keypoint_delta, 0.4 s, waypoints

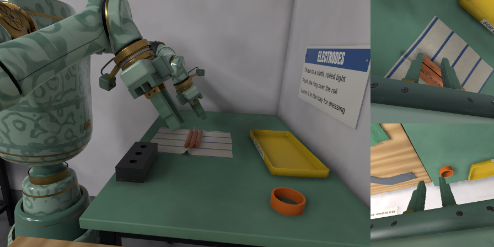R -14 132 438, 55 83 -10, 15 2 99, 26. L 66 241 882, 50 85 15, 34 -4 -94, 35. Base. Camera 1184, 1 30 95, 100 -3 0

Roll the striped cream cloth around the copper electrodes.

R504498515505500508501498509 L500500500 B500500500
